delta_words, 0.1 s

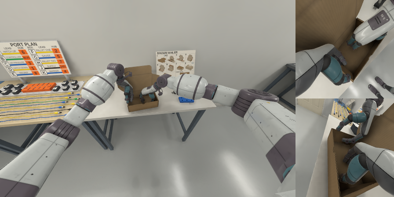R -6 609 578, -1 100 1, -95 -1 31, 49, tips 22 23 153, 30 93 155, 6 93 154. L -147 559 536, 7 78 -62, -21 -59 -78, 43, tips 24 -28 152, 30 -85 153, 7 -97 154. Base. Head -7 45. Camera 1483, 0 71 71, 100 0 0

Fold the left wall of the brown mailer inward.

R right 2 down 11 near 1 tipaway 0 open 6t498493500i500499500m500500500 L left 7 down 12 away 1 ccw 4 tipleft 1 close 13t498497500i500496501m499507499 B500500500
